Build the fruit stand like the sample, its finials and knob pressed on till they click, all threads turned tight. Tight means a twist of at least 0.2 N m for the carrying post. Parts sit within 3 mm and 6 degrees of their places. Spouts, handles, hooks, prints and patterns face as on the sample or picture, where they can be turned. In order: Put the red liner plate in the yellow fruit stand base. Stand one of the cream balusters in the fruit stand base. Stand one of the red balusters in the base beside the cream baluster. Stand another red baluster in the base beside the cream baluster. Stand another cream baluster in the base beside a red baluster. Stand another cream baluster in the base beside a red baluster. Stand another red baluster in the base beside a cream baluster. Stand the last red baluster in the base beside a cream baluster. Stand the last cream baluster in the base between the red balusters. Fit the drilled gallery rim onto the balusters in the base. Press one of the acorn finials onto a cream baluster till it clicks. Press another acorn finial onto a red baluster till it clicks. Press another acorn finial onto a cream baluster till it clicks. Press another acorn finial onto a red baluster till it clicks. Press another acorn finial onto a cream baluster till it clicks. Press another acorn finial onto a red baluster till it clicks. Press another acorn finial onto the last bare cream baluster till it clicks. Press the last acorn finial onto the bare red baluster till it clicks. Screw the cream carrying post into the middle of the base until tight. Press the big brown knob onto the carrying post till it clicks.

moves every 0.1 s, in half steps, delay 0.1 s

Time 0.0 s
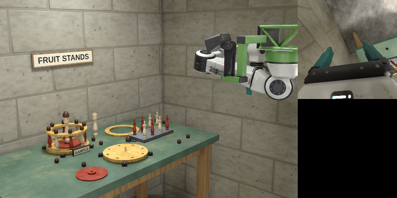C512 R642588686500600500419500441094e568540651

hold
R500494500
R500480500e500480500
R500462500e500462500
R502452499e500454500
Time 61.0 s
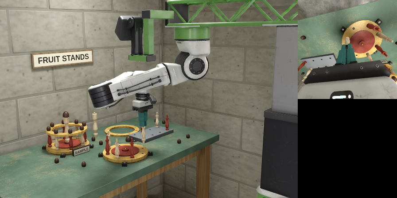C512 R493619641500600500431500427006e456563566

R498526466
R500516486
hold
hold
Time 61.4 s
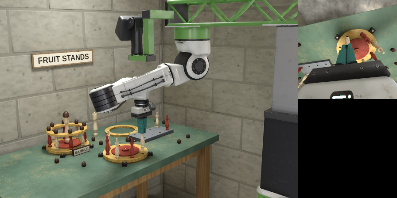C512 R492624632500600500431500427006e459564556

hold
R501512503
R501524503
R502528501
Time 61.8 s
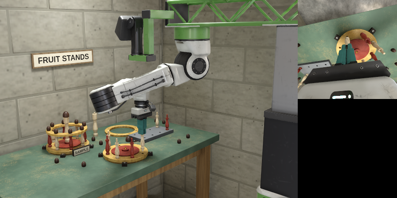C512 R492626632500600500431500427006e459565556

R501524498
R500524500
R500524500
R500526500
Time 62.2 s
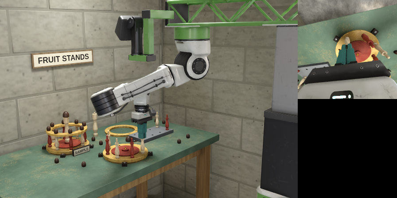C512 R492631632500600500431500427006e461568555

R501528498
hold
R501530498
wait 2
R500514500500500500511
R500502500500500500516
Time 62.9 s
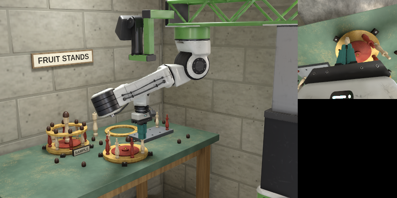C512 R492631632500600500431500427006e461568555

R501500498
hold
R502498501
hold
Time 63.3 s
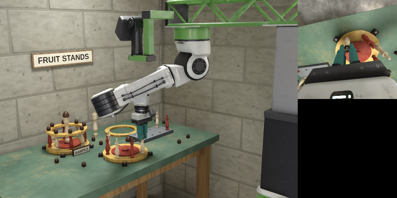C512 R492631632500600500431500427020e461569555

hold
R500496500
R500482500
R499466502
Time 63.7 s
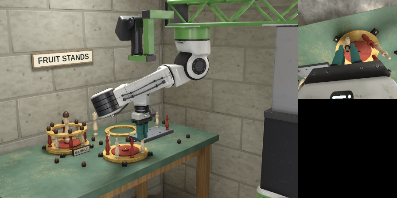C512 R492631632500600500431500427022e461568555

R499454516e484474523
R499450535
R499458566
R498472591500500500503
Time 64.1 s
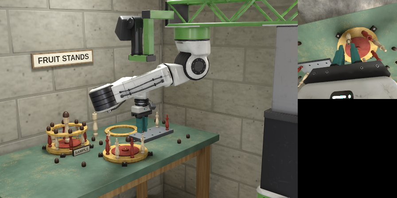C512 R492622635500600500431500427022e458564560

R499484608
R497490614
R497494614e499490612
R497496614e505486609
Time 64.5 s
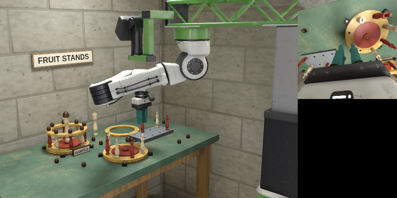C512 R491617657500600500431500427025e455563583

R497496614
R495498614
R495498614
R495500614
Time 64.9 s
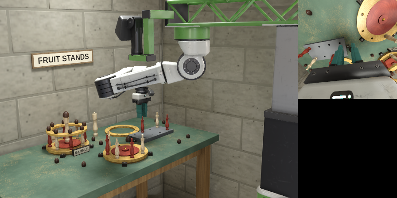C512 R491617681500600499431500427025e457561606

R495502614e536484598
R496506613e541482594
R496512606
R495520591
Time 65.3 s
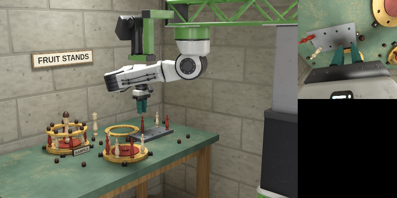C512 R490617705501600499431500427025e465558627

R494524562
R495524535
R496516514
hold
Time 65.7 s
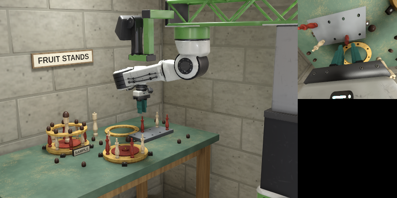C512 R490621719500600499431500427025e473559638

hold
R498500499
hold
hold
R501516498
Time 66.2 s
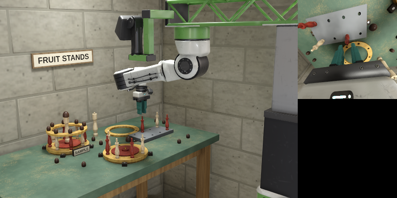C512 R489622720500600500431500427025e473559639

R501532498
R501542498
R500538500500500500475
R501526498
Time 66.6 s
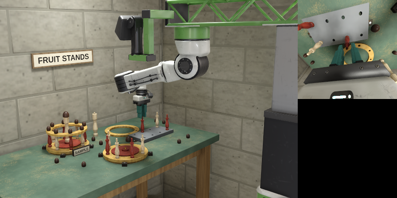C512 R490629719500600500431500427025e474562638

R500512500
hold
hold
hold
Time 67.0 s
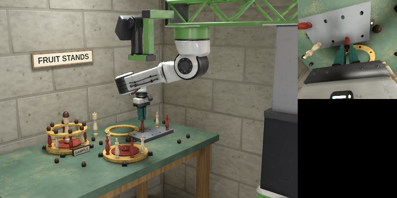C512 R490632719500600500431500427011e475564638

hold
hold
hold
R500484500
R501466498e489474498
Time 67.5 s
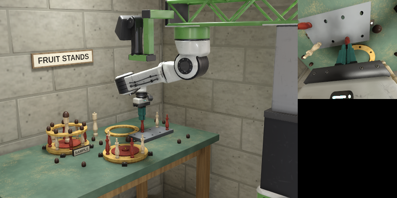C512 R490632719500600500431500427006e475564638

R502446489e482468491
R501436475
R502442447
R502458421
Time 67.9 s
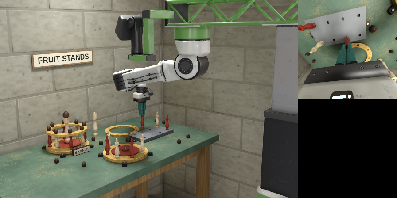C512 R490622717500600500431500427006e471559636

R502478402
R503494393e456506411
R503502389
R503504389
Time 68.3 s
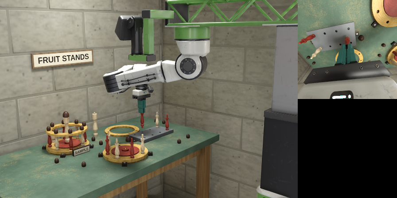C512 R490616698500600501431500427006e462559620

R503506389
R503508389e480510403
R503510389
R504512392
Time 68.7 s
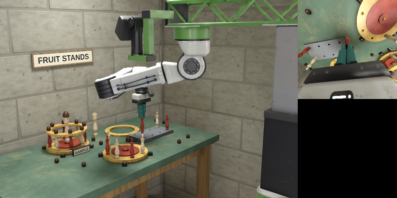C512 R491617675500600501431500427006e456562599

R503516401
R502520414
R501524442
R501524468
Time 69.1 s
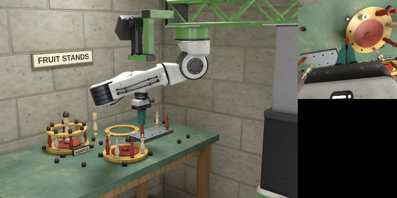C512 R491620654500600500431500427006e455565579

R501516487
hold
hold
hold
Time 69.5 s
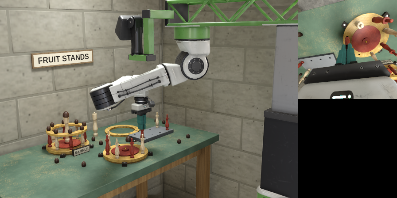C512 R491624649500600500431500427006e456567574

R500510500e499498502
R499522502
R499528502
R500526500
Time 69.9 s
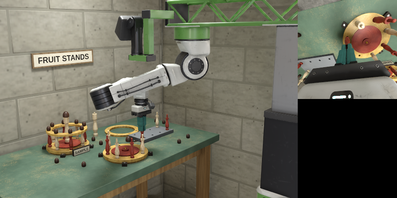C512 R491627650500600500431500427006e456567575

R501524498
R501524498
R500526500
R500528500
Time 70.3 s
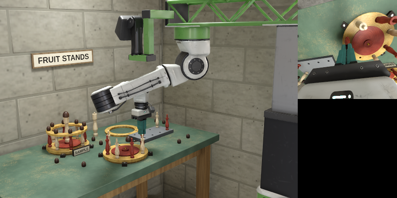C512 R491631650500600500431500427006e457569574

R501530498
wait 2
R500516500498500499511
R500502500498500499516
R501500498
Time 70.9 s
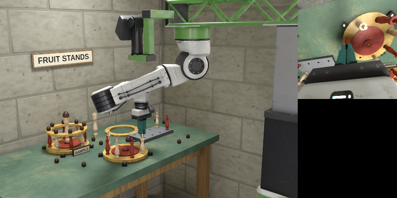C512 R491631650500600500431500427006e457570574

R503498499
hold
R500496500
R500482500
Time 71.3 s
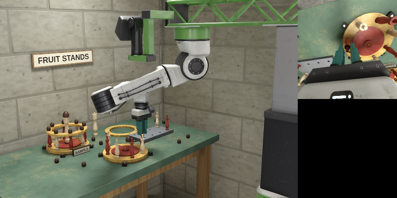C512 R491631650501600499431500427022e457570574

R501464503
R507452516e488472523
R515450533
R527460559
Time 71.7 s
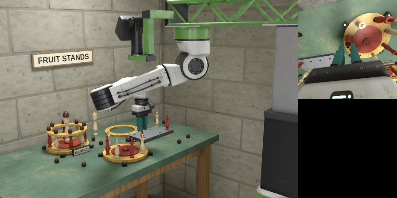C512 R492624651501600500431500427022e456567576

R537472584500500500503
R545482598
R544490603502500501500e517494617
R546494604e524490614
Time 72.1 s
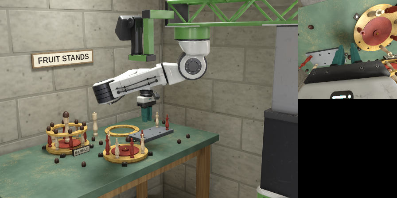C512 R499618667501600499431500427022e456565596

R546496604e532490612
R546496604e539492607
R546498604e545492601
R546498604e552490598
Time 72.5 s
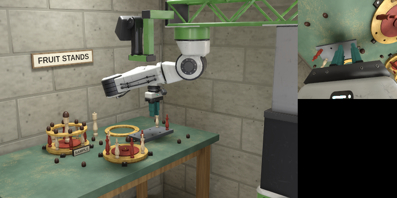C512 R508617689500600499431500427025e463563620

R545500606e557486594
R543502605
R544506603
R541512594
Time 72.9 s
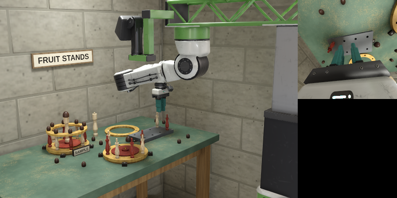C512 R518617711500600499431500427025e475560641

R535518583
R522524559
R512524533
R502516513
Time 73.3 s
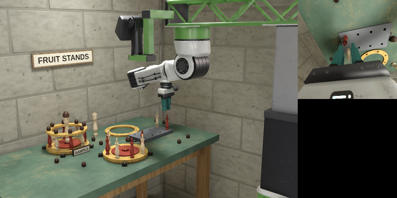C512 R526620728500600499431500427025e489560654

hold
hold
hold
R501516498
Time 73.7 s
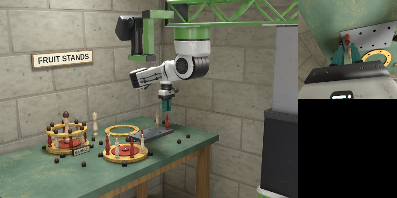C512 R526622730500600500431500427025e491561655

R502532497e503510499
R502542497
R500538500500500500475
R500526500
